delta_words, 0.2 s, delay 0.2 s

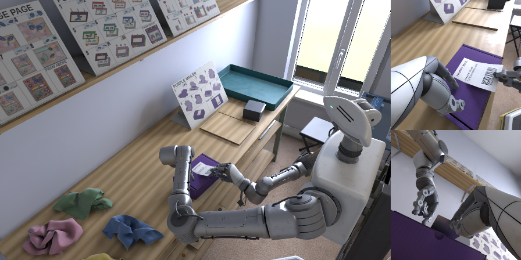R 77 1075 1034, -81 31 49, -22 -95 23, 0, tips 18 46 133, 18 56 135, 7 48 68, -11 47 60. L -28 1084 1017, 45 88 -17, 15 -26 -95, 16, tips 15 -28 135, 17 -73 136, 7 -47 80, -11 -44 71. Base. Camera 1172, -1 62 78, 100 1 0

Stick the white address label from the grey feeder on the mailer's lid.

R left 2 up 8 away 2 tipaway 0t504535480i507466478m500500500r500499500 L down 11 tipaway 0 open 1t500500499i499498499m500500500r500500500 B500500500
